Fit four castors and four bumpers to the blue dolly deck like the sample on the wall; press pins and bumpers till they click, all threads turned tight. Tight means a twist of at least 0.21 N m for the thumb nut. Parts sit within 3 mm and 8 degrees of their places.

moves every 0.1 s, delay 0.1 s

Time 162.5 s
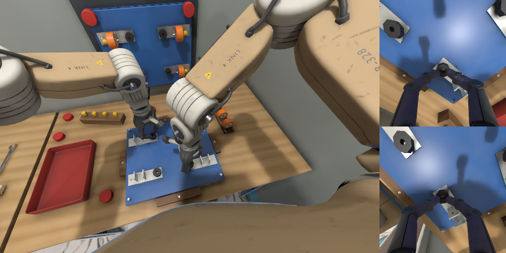C555 R499622296500600500547500588012t500486645i500514646e535514311 L459623328500600501437501422012t500515646i500486645e428530288

R499506499500562500500 L500506497499563500500i500499503
R499507499500562500500i500500502e501515505 L499506497500562500500e502500499
R500507499500563500500e501514504 L499506497500562501500i500498503e500505501
R500507500500562499500 L499506497500562501500t500498499e500506501
R500507500500562499500i500499501 L498506498499563501500i500497503e502505501
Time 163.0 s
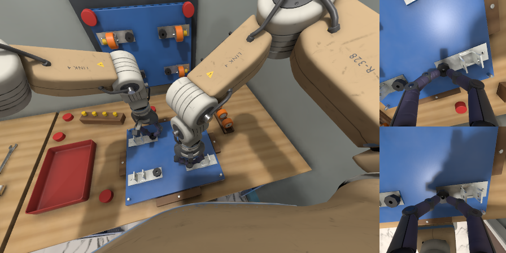C555 R498622296499600500600501497011t500487646i500515646e537519314 L459623328501600501402501521012t500516646i500487646e429527288

R500507499500562500500t500497501 L498506498500562501500t500497499e504504500
R501507499500561500500i500498501 L499506498500561501500e502504501
R500507499500562500500 L499506498500562501500i500496503e502506501
R500507499500561500500t500497502 L499506499501561500500t500497499e502506500
R500507500500562500500 L499506499501561500500e502504500
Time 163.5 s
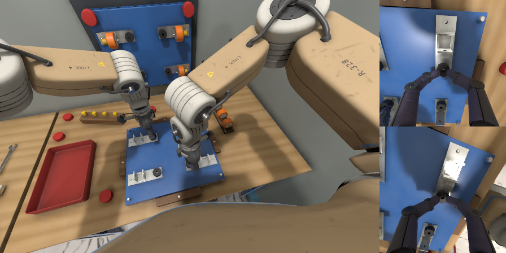C555 R499622296500600500540500408011t500486646i500514646e539525316 L459622327501600499478501598012t500516646i500487646e430527288

R500507500500563500500 L499506499501563500500t500497499i500496504e502504500
R500507500500562500500 L500506499501563500500t500497499i500496504e502506500
R500507500500562500500e500508501 L500507499501562500500i500495504e502506500
R500507500500562500500t500497501e500505500 L500507499500562500500t500497499e501505502
R500508500500562500500e501509501 L500507499500562500500e500505502
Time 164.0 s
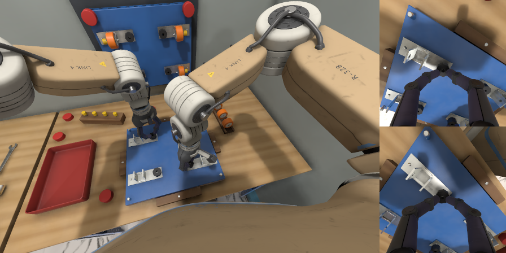C555 R499622296500600500435500424011t500486646i500514647e540529317 L459622328500600499578500562012t500515646i500487646e431527288

R501508500500561500500t500497501e500505501 L500507499500561499500e498505501
R501507500500561500500e501504501 L500507499500561499500t500496499e498505501
R502507499500561500500i500501501e502510502 L501507498500562499500e501501500
R502507499500558501500e503514503 L501507498500559499500i500494504e504498499
R502507499500537501500 L501507498500537499500e501501500
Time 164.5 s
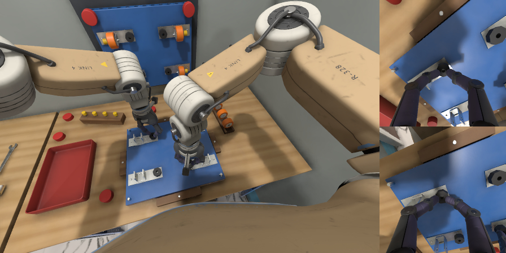C555 R498622296500600500403500526011t500485646i500513646e541530317 L459623328499600500590501457012t500515646i500487646e431526288

R502507498500514500500t500499501 L501507498500514499500e502503500
R501507498i500502502 Lt500496498i500493503e502504500
R501507498500501500500
Lt500495498
Ri500502502 Li500493504
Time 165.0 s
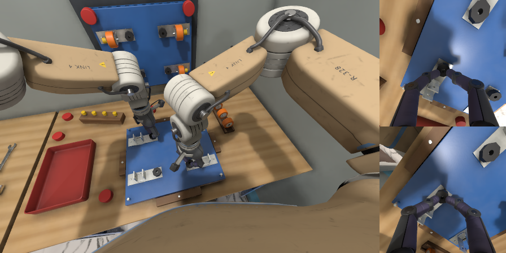C555 R498622296500600500417500556011t500485646i500513646e541530318 L459622328499600501571501430012t500515646i500487646e432523287

R501506498 L501505498499501500500
R501502499t500499502i500503502e500498501 L501501498i500492504
R501497498500496500500e499489499 L501497498499496499500
R501497498500475500500e497484497 L500497499500475499500t500497499
R501498498500453500500t500500499i500502500 L500498498500453500500t500502501i500495502
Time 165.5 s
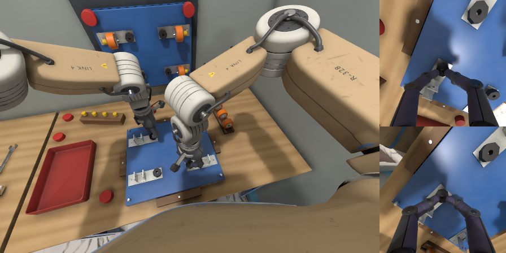C555 R499622296500600500416500554013t500484647i500514648e541529317 L459622327499600500573500431010t500511645i500484648e432524287

R500498499500441500500t500501498i500501499 L500498497500441500500t500504501i500497501
R500499498500440500500i500499499e498490498 L500499497500440500500i500504498
R500499498500439500500 L500499498500439500500i500506497
R500499499500440500500 L500499499500440500500
R500499499500439500500 L499500498500439500500
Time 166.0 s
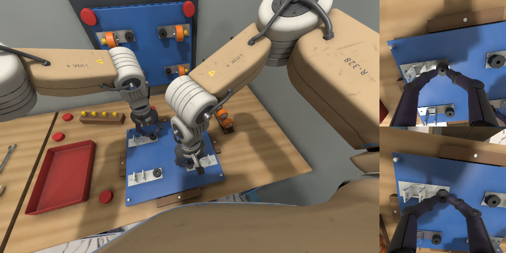C555 R499622295500600500409500458013t500485646i500515647e539523315 L460622326500600500597500524015t500515646i500483648e429529287

R501499499500440500500 L500500498500440500500e499507502
R500499499500439500500 L500499498500439500500
R500499499500439500500 L500498499500440500500e502500500
R500499499500438500500 L500499498500438500500e502499499
R500500499500440500500 L500500498500440500500e503498500
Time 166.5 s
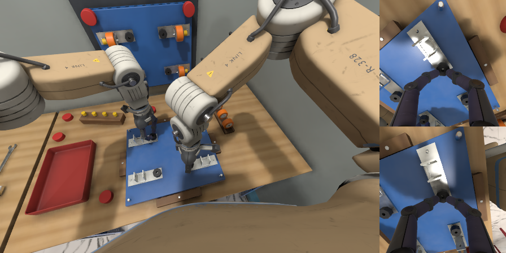C555 R499622295500600500500500400013t500485646i500515647e537519313 L459622327501600500520500598012t500515646i500486647e427533288

R500500499500439500500e498493497 L500500498500439500500
R500499499500440501500 L500499499500440500500e502501500
R501500498500440500500 L500500498499440500500
R501498499500440500500 L500498499500439500500e502499501
R500499499500439500500 L500500498500439500500e502499501
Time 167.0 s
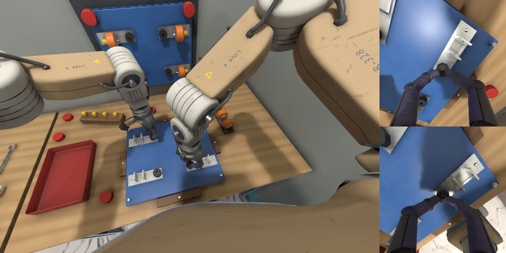C555 R499622295500600500584500446013t500485646i500514647e535514310 L459622327500600501428500569012t500515646i500486647e427533288

R500499499500440500500 L500498498500440500500e502499501
R500499499500439500500e500499500 L501498498500439500500e503501500
R501499499500439500500e504504504 L500499498500439500500e503502500
R501499499500440500500 L500499499500440500500e503502500
R500499499500439500500e502502502 L500499499500439500500e503500500
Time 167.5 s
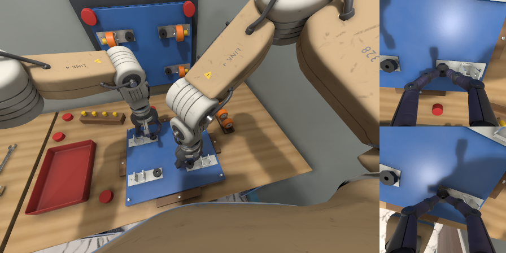C555 R499622295500600500585500552013t500485646i500514647e534512309 L459622326500600501406500465012t500515646i500486647e428532288

R500499499500440500500 L500499498500440500500e503502500
R500499499500439500500 L501499499500439500500e503503501
R500499499500440500500 L501499499500440500500
R501499499500443500500 L500499498500443500500
R500498500500463500500 L499498498500464500500
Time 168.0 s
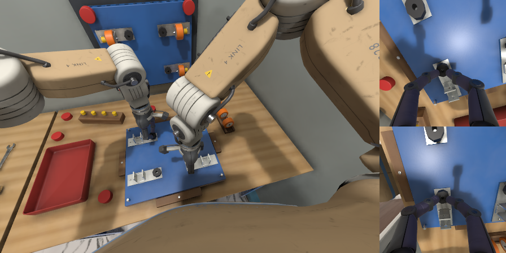C555 R499620295500600500479500598013t500485646i500514647e533509307 L460621327499600500502500400012t500515646i500486647e428532288

R500499499 L500499498500487500500
hold
hold
R500504499 L500504498
R500508499500504500500 L500508498501504500500
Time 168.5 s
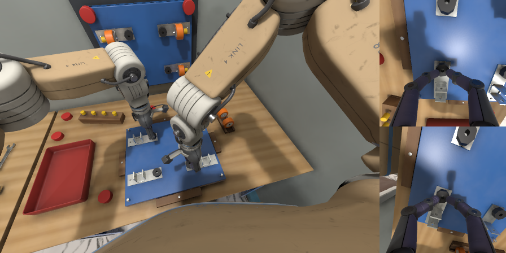C555 R499620295500600500449500586013t500485646i500514647e533508306 L459620326500600499534500406012t500515646i500486647e428534288

R501507498500525500500t500501500 L500507498500525500500
R501506498499547500500 L500506497499547500500
R501506498499558500500 L500506497499559500500
R501506498499561500500 L500506497499561500500t500500501i500498503e504491500
R500506498499562500500t500502500 L500506497499562501500
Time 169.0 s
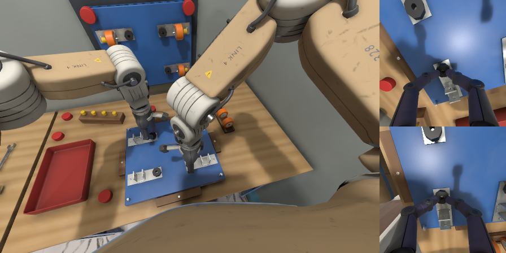C555 R499621296500600501503499600012t500484646i500514645e534511309 L459622327500600501478501402011t500515645i500487645e427533288

R500506498499563500500e504513507 L500506497500563501500
R500506498500561500500 L499506497499562500500i500497503
R499506498500561500500t500502500i500501503 L499506497499561500500
R499506498500561501500 L499506497499561501500i500496503e502501501
R499506499500563501500 L499506498500563501500e501506501
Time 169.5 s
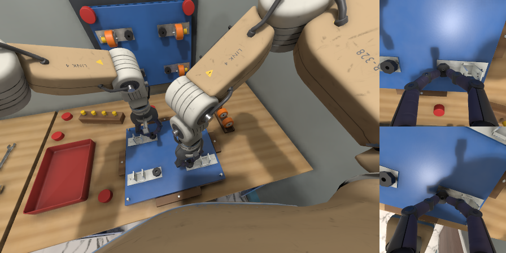C555 R499621296501600500591499541012t500485646i500514645e536516312 L459621327501600501403501477011t500515646i500488645e429526288

R499507499500562501500 L499507498500561500500t500499500i500495504e500506501
R499507499500562501500i500500503 L499507498500562500500e503502500
R499507499500562501500 L499507498500563501500i500494504e504502500
R499507499500563501500 L499507499500563501500e502507501
R499507500500562501500 L499507499500561501500i500493504e500508502
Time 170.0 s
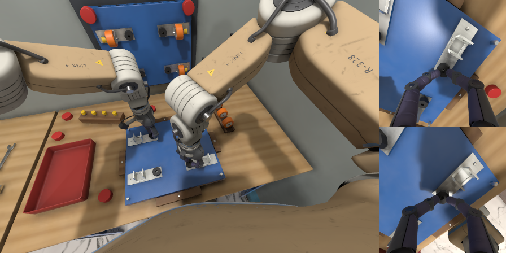C555 R499621296501600500576500435012t500485646i500514646e539521315 L459621327501600500438500579010t500515646i500488646e429525288

R499507500500561500500i500501503 L499507499500561500500i500493504e502505501
R499507500501562500500 L500507499500562500500i500493504e502504501
R499507500501563500500 L500507499501563500500e500506501
R500507501501561500500t500502499i500501504 L500507499501561500500i500492505e499505501
R500507501501562500500e499505500 L500507498500562500500e500505501
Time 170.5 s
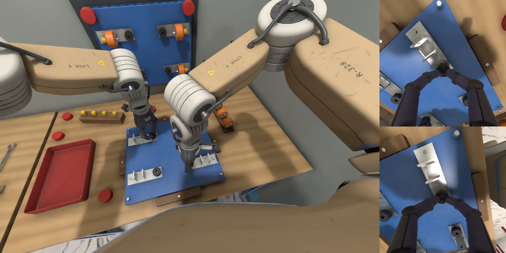C555 R499622296500600499474499403012t500485647i500514646e540527317 L459622328500600499544500590011t500514646i500487646e430526288

R500507501501562500500e498503499 L500507498500562500500e500506501
R501507501501561499500e499509501 L501507498500561500500t500499499i500491504e500506501
R502508501501562499500t500504498i500504503e497505500 L501507498500562499500e500505500
R503508501501562499500t500505498e497504499 L501507498500562499500i500490504e501502500
R503508500500561498500i500505503e499509501 L501507498500562499500e502499500
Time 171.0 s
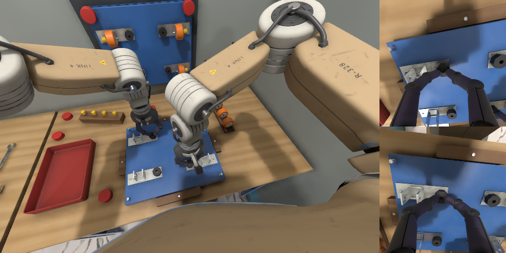C555 R498621296499600499402499482012t500483647i500512646e541527317 L459621327499600500600501500011t500515646i500487646e431526288

R503507500500557499500 L501507498499557499500i500490505e505495499
R503507499500537499500t500506498i500505504 L501507498499537499500e505497499
R503507499500515499500i500506504 L501507497499516500500i500489505e501504501
Rt500506498 Le499506501
Rt500506498i500506504 Li500488505
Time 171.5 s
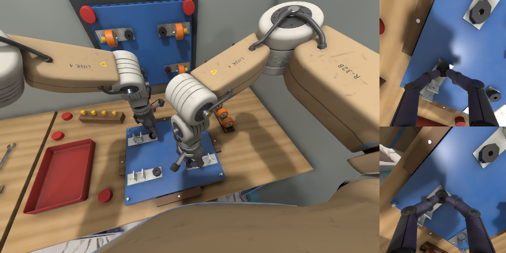C555 R498621296498600500416498555012t500484646i500513646e542529318 L459621328499600500572501430011t500515646i500487646e433522287

R502506499 L500506498499500499500
R502502499t500507498i500507504 L500502498
R502498499499497498500e499491499 L500497498499496499500t500500501
R501497499499476499500e495485495 L500497498500475500500i500488505
R501498499500453499500t500498501i500506502 L499498498500453500500t500501500
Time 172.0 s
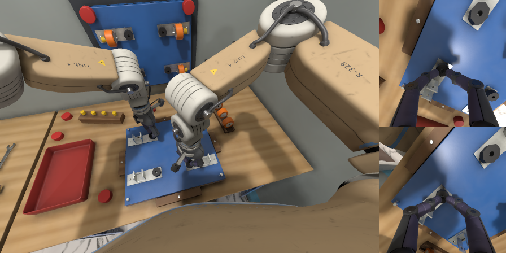C555 R499620296499600500413500550007t500490645i500514648e541527317 L459620327499600500576500435017t500514646i500481649e432522287

R500499498500442500500t500495501i500505501 L500498498500442500500i500504498
R500500498500440500500i500498498e497491497 L500499498500440500500i500509496
R501499498500440500500i500495497 L500499498500440500500i500509496
R501499498500439500500 L500499498500440500500
R500499499500438500500 L500500498500439500500
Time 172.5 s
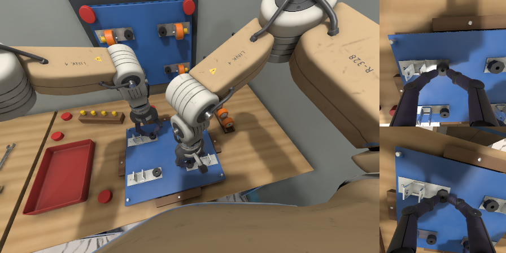C555 R499620295500600499415500448013t500486646i500516648e539521314 L459620326500600499593500536014t500515646i500484647e429528287

R500499499500440500500 L500500498500440500500e499506501
R500499499501439500500 L500499498500439501500e503500500
R500499499501439500500 L500499498500440501500
R500499499500440500500 L500499498500440500500e500504500
R501499499500439500500 L500499499500439500500e502500500
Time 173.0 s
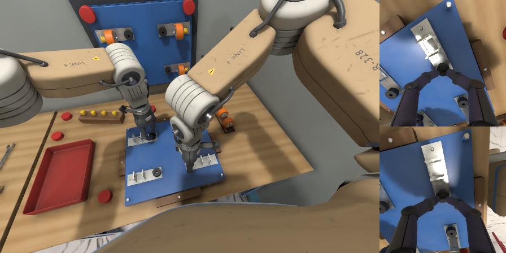C555 R499620295500600500510500400012t500486646i500514647e537517312 L459621326500600500510500600013t500515646i500485647e427531288

R500499499500439500500 L500499499500439500500e502499500
R500499499500440500500 L500500498500440500500e501501500
R500499499500440500500 L500499498500439500500e501501500
R501499499500439500500 L500499499500439500500e502503500
R501499499500440500500 L500499499500440500500e502503500
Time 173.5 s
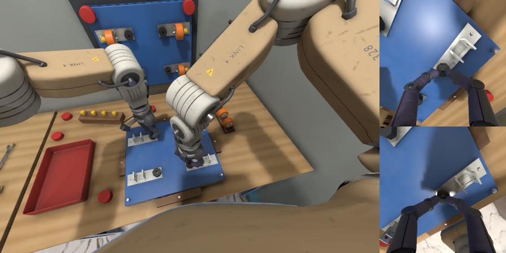C555 R499621295500600500594500466012t500486646i500514647e535512310 L459621326501600500414500551013t500515646i500485647e427531287

R500499499500439500500e498497497 L500499498500439500500e503500500
R500500499500440500500e501502501 L500499498500440500500e503499500
R500499499500440500500e502504503 L500499498500440500500e503501500
R500499499500440500500 L500499499500440500500e503502500
R501499499500440500500e501501501 L500499499500440500500e503501500
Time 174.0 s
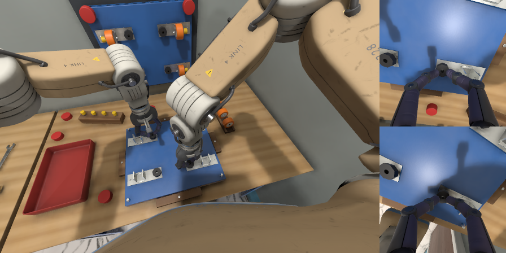C555 R499621295500600500572500570012t500486646i500514647e534511308 L459621326500600500416500445013t500515646i500485647e427531287

R501499499500439500500 L500499498500439500500e502501501
R500499499500439500500 L501499498500439500500
R500499499500439500500 L501499498500439500500
R500499499500443500500 L500499498500442500500e501510500
R500499499500465500500 L499499499500465500500
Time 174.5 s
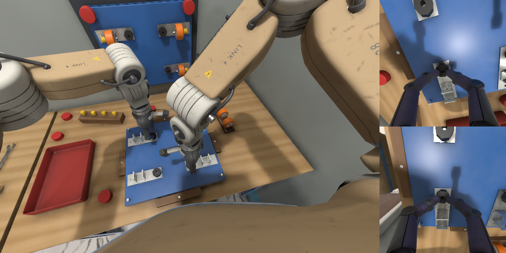C555 R499621295500600500468500595012t500486646i500514647e533508307 L460621326500600500513500401013t500515646i500485647e428534288

R501499499500487500500
L500499498500498500500
R500499499
hold
hold
hold
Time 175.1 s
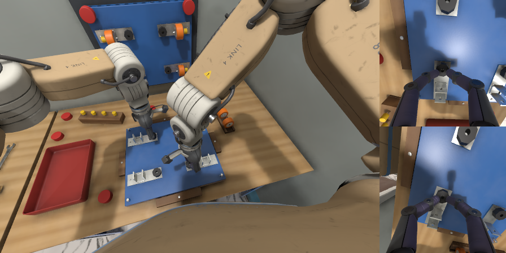C555 R499621295500600500449500586012t500486646i500514647e532507306 L459621326500600500534500406013t500515646i500485647e427535288

R500504499 L501503499
R500508499500504500500 L501508499500504500500
R501508498500525500500t500500501 L501508498500525500500
R501507499500547500500 L501507497500548500500t500499500
R501507499499558501500e511525516 L501506497499559500500
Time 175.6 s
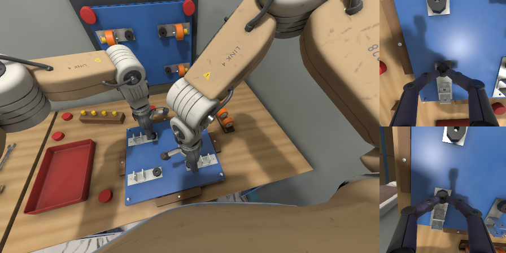C555 R499622296500600501472499596012t500486645i500515646e532509307 L459622328500600501510501401012t500515646i500486645e428535288

R500508499500560501500e510527516 L501506497499561500500i500499502
R500508499500561500500e505521510 L501506497499562501500
R500507499500562500500t500498502 L500506497499561500500i500499503e507489499
R500508499500562500500 L500506497499562500500
R500508499500561500500 L500507497500562500500e505496499
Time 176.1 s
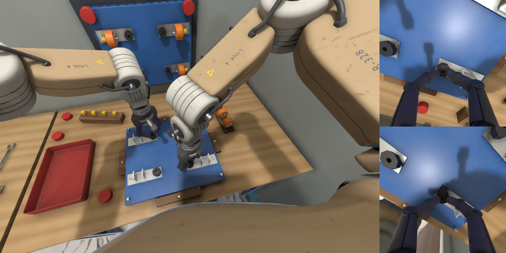C555 R499622296500600500573500568011t500487645i500515646e537516313 L459622328500600501415501447012t500515646i500487645e429528288

R500508499500561500500t500497502i500498502 L499507497500561501500t500498500i500498503e503503500
R500508499500562500500t500496502 L498507497499561501500i500497503e502506501
R500508499500561499500i500497502 L498507497499561501500t500497500i500497504e502506501
R500508499500561500500t500496502 L499507497500561501500e501506501
R499508499500562500500t500496502e501513503 L499507498500562501500i500496504e501504502
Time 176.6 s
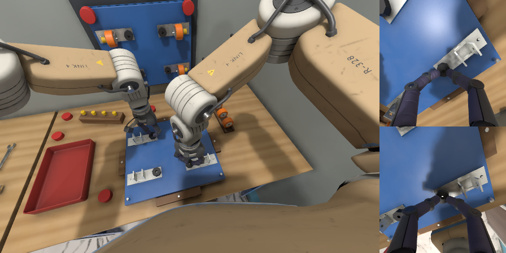C555 R499621296500600500593500463011t500487646i500515647e538522315 L459621328501600500416501554011t500516647i500487646e429526288

R499508499500561500500t500496502e499511502 L498508498500561501500e504504500
R499508500500561500500i500498501e500513502 L498508499500561501500t500496499i500495503e502505501
R499508500500562500500t500495502e502516503 L499508499500562500500e500506502
R499508500500563500500e502517503 L499508499500562500500t500496498i500495503e502506501
R499508500500561500500e501516503 L499508499501561500500i500495503e501506500
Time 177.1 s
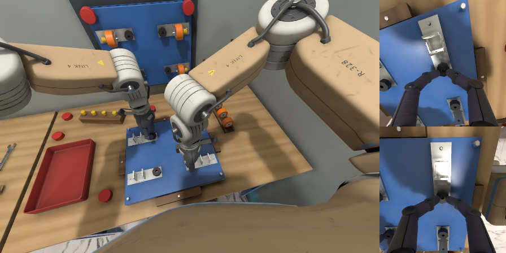C555 R499621296500600500507500400011t500486646i500514647e540526317 L459622328501600499512501599011t500515647i500487646e430526288

R500508500501561500500e500512502 L500508498501562500500e499504501
R500508501500562500500e499507501 L500508498501562500500i500495504e500505500
R500508501500561500500e499502500 L500507499500561500500e499506502
R501508501500561500500e499506501 L500507499500561500500e501507500
R501508500500562500500i500500501e501510502 L500508499500562499500i500494504e499505501
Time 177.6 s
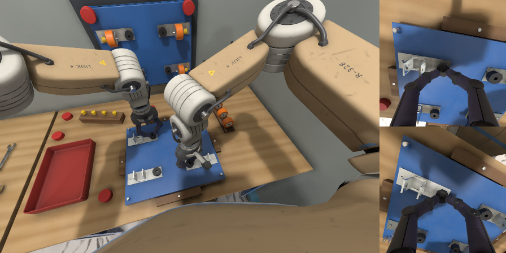C555 R498621296500600500413500450011t500485646i500513647e540527317 L459622328499600499595501532012t500515646i500487646e431526288

R502508500500561500500e500506501 L500508499500561499500e498502501
R502508500500561500500i500501501e500505501 L501508499500561499500
R502508499500557500500t500496501e502510503 L501508498500557499500i500493504
R502508499500536500500 L501507498500536499500t500496498
Ri500502501 L501507498499515499500
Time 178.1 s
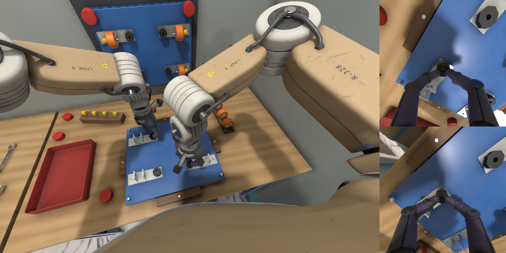C555 R498622296500600500414500551011t500485646i500512646e541529317 L459622328499600500575501434012t500515646i500487646e432524288

R502508498500503500500i500503501
Rt500497502 Li500492504
Rt500497502 Lt500495498i500492505
R502507498i500503502
R502502499i500503502 L501502498i500491505
R501498499500496500500 L501498498500497500500
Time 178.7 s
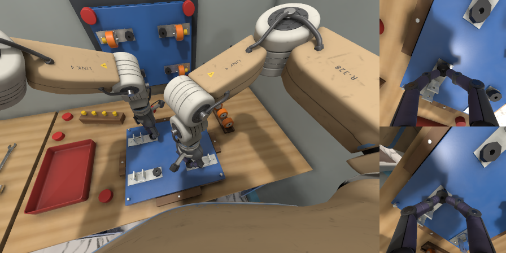C555 R498622296500600500417500556011t500486645i500513646e541530317 L459622327499600500571501430011t500515646i500487646e432523287

R501497499500475500500 L501498498500478500500t500499500
R501498498500453500500t500499501i500503501 L500499498500456499500t500503502
R501499498500442500500t500503499i500500499e500490499 L500500497500446499500i500494501
R500499498500439500500i500499499 L499499498500443500500i500502498
R500499498500440500500i500498499 L500499498500445500500t500501500i500506497
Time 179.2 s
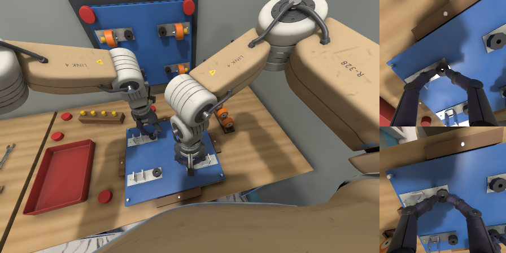C555 R499621295500600500400500501016t500483647i500516648e540526316 L459621326500600500597500476018t500513646i500479651e430525287

R500499499500439500500e497490497 L501499498500444500500i500506497
R500499499500439500500 L500499499500443500500
R500499499500439500500 L500499498500443500500
R500499498500438500500 L500500498500443500500e500507501
R501499499500439500500 L500500498500444500500e502502499
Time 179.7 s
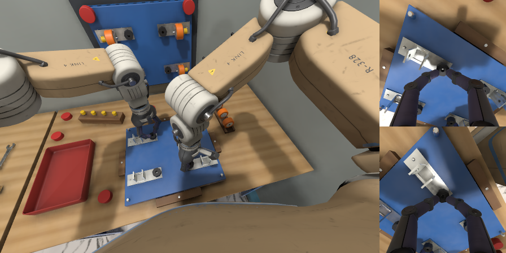C555 R499621295500600500456500410013t500485646i500514647e539521314 L459621326501600500570500572012t500514646i500485647e427531287

R500499499500439500500 L500499498500444500500e502500500
R500500499500440500500 L500499498500445500500
R500500499500440500500 L500499499500444500500e502502500
R500499499500439500500 L500500499500444500500e502499501
R501498499500439500500e496489493 L500499498500444500500e503499500
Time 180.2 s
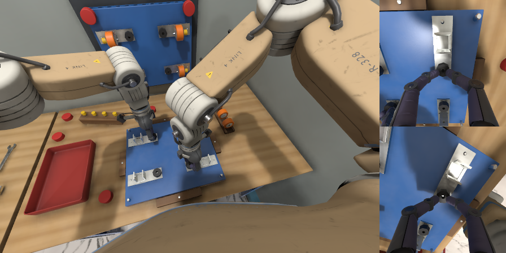C555 R499622295500600500570500428012t500485646i500514647e537517312 L459622326500600500464500593012t500514646i500486647e427532287

R501499499500439500500 L500499498500443500500e502501500
R501500499500440500500 L500499498500444500500e502501501
R500499499500440500500 L500499499500444500500e503501501
R500498499500440500500e501500500 L500499499500444500500e504501501
R501499499500440500500 L500499498500445500500e502501501
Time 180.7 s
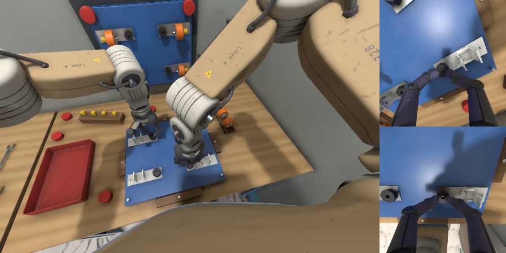C555 R499621295500600500595500532012t500485646i500514647e534511308 L459621327500600501401500516012t500514646i500486647e427531287

R501500499500439500500e501501501 L500499498500444500500e502502501
R500499499500439500500e502502502 L500499498500444500500e503502501
R500499499500439500500 L501499499500443500500e503501501
R501499499500439500500 L500499499500444500500e503501501
R501499499500438500500 L500499498500443500500e502502501
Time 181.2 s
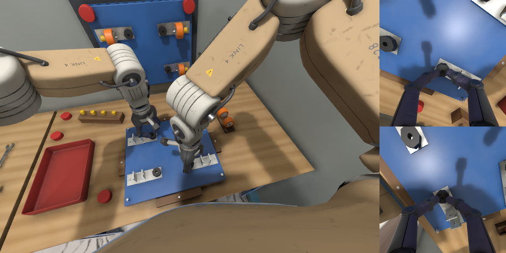C555 R499620295500600500512500599012t500485646i500514646e534509308 L460620326500600500436500423012t500515646i500486646e428530287

R499499499500443500500 L500499499501447500500
R500500499500464500500 L500500498500466500500
R500499500500487500500 L499499498500488500500
hold
hold
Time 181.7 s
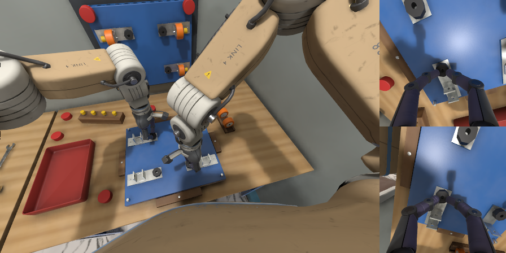C555 R499621295500600500448500586012t500485646i500514646e532507306 L459621326500600500492500400012t500515646i500486647e428533288

R500503498 L500504499
R500507498500504500500 L500508499500504500500
R501508498500522500500 L500507497500521500500
R501507498499542500500e508521514 L500507497499539500500
R501507498499551500500t500501500i500500502 L500507498499548500500i500498502
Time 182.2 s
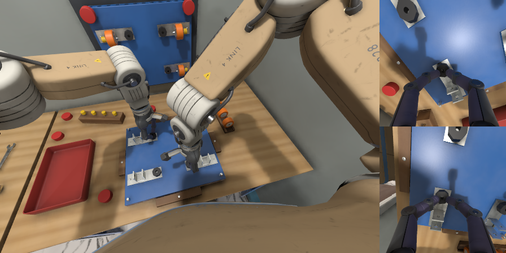C555 R499622296500600501469499595012t500485646i500514645e532509307 L459622327500600501471501404011t500514646i500487645e428533288

R500507498499553500500 L500507498499550500500e505493500
R500507498500554500500 L500507497500551500500i500497503
R500507498500554500500i500500503 L500507497500551501500
R500507498499554500500 L500507497499551501500
R499507498499553501500 L499507497499550500500i500496504
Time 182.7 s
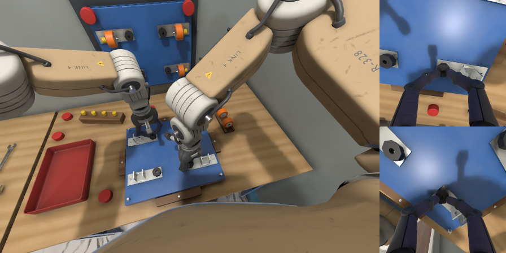C555 R499622296500600501561499580012t500485646i500514645e535516312 L459622328500600501407500464011t500515646i500488645e429528288

R499507498500554501500 L499507497499551500500e500504501
R499507498500554500500i500501503 L499507497500547500500i500495504e499507501
R498507499499554501500t500502500i500501504 L499507498500531501500i500494504e502506501
R499507499500554501500 L498507497t500498500
R499508499500555501500 L498507497499503501500i500493504
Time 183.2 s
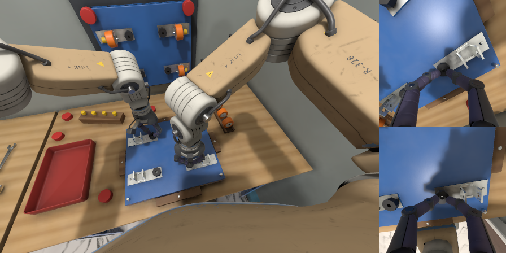C555 R499622296501600500600500493012t500485646i500514646e538521315 L459622328501600501406500535010t500515646i500488645e429526288

R498508499500554501500e501514503
R498508499500554501500e502511503 Lt500499500i500492504
R499508500501550501500e501508502 Li500492505
R499508500501533501500t500502499 Li500491505
Ri500502504
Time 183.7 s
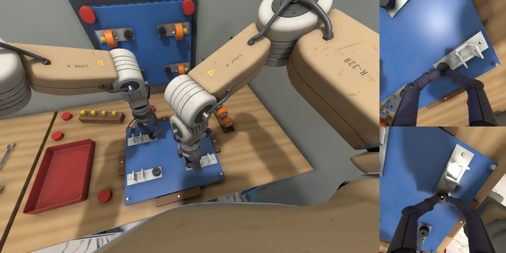C555 R499621296501600500555499417012t500485647i500513646e539523316 L459622328501600500406500535010t500515646i500488646e429526288

Li500490505
Rt500503499
R497507500t500497499i500509504 L498506497t500504500i500483505
R497501500t500486499i500521503 L498500496t500516499i500471503
R498495499501499501500t500484499i500524502 L498494496t500519499i500467502
R499492497501489500500t500490500i500524501 L501492497t500511500i500468501
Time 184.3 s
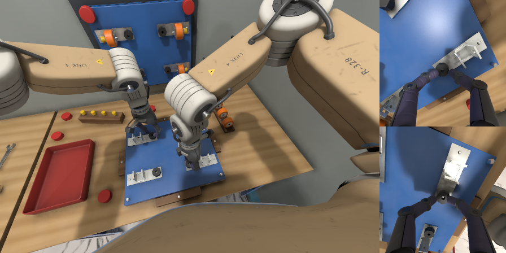C555 R499621296500600499551499414028t500476646i500521648e540523315 L459621327500600500406501535033t500524646i500475648e429525287

R501491497501477500500i500507499 L501491498t500502500i500498498
R501494498500471500500i500496498 L501494497i500510498
R500497499500470500500i500493498 L500497498i500513499
R500499499500470500500i500495499 L500498499t500499500
R500499499500472500500 Li500504500
